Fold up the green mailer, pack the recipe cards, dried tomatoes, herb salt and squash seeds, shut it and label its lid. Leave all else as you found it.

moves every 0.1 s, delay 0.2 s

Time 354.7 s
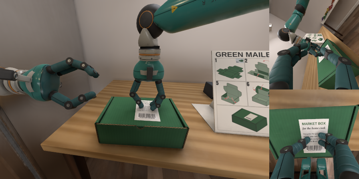C522 R512544321502600500600498494020t500481645i512519646m488519647e571471279 L473519306600502499497588453035t500527646i512475647m488475647e375469266 E508523

R502503500499500500500
R502499499499500502500t500497502
R501492498500500503500
R500488494500500503500t500498501
R499488488t500501500
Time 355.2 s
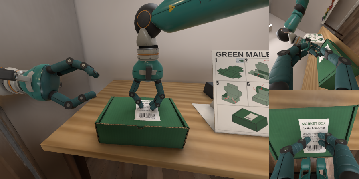C523 R512544321503600500600497494020t500481645i512518647m488518647e571471279 L473519306600502499497588453035t500527646i512475647m488475647e375469266 E508523

R499495484
R499502484t500501499
R500508487
R500511492
R500511496
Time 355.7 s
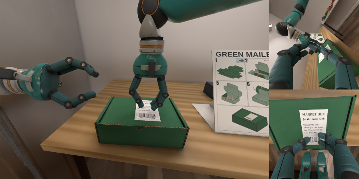C523 R511540314500600500600500494021t500480646i512518647m488518647e576469278 L473518306600502499498588453035t500527646i512475647m488475647e375469266 E508523

R500510499
R499507500
R499505500i500501500
R499505500500500499500
R499505500499500497500
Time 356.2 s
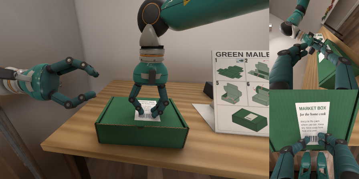C522 R511544312500600500600500493021t500480645i512518647m488518647e576471278 L473518306600502499497588453035t500527646i512475647m488475647e375469266 E508523

R499505500499499497500
R500505500499499497500
R501504500t500499501
R501502500499500501500
R502491500500500502500t500491502i500507500m500506500
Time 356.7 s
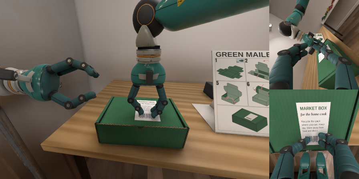C522 R511544312504600500600496494020t500481644i512519647m488518647e574470279 L473519306600502499498588453035t500527646i512475647m488475647e376469266 E508523

R502474499500500502500t500490502i500508500
R508461497t500491500i500508500m500508500
R522461491i500505500m500506500
R535467487
R543475485
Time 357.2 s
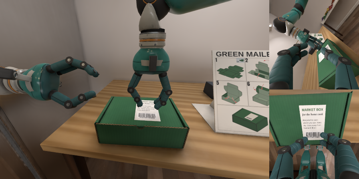C523 R513534311502600500600498494035t500473646i512526647m488524647e577465278 L473518306600502499498588453035t500527646i512475647m488475647e375469266 E508523

R544479484
R542481484
R537483486
R529487489
R519492493
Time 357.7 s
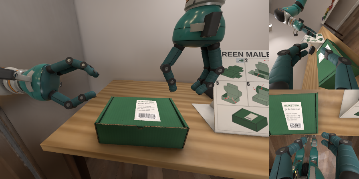C523 R534520303501600501600499494040t500471645i512528647m488528647e599456267 L473518306600502499498588453035t500527646i512475647m488475647e375469266 E508523

R508497497
hold
hold
hold
hold
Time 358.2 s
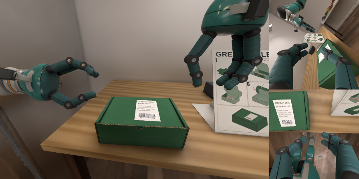C523 R543516300501600500600499494040t500471645i512528647m488528647e606454262 L473518306600502499498588453035t500527646i512475647m488475647e375469266 E508523

R500500500
hold
hold
hold
hold
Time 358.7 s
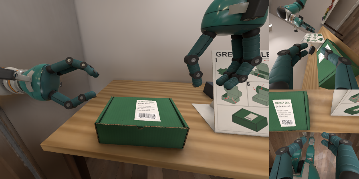C523 R543516300502600500600498494040t500471645i512528647m488528647e606454262 L473518306600502499498588453035t500527646i512475647m488475647e375469266 E508523

hold
hold
hold
hold
hold
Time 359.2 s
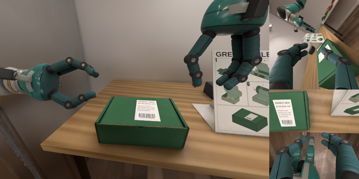C523 R543516300502600500600498494040t500471645i512528647m488528647e606454262 L473518306600502499498588453035t500527646i512475647m488475647e375469266 E508523

done
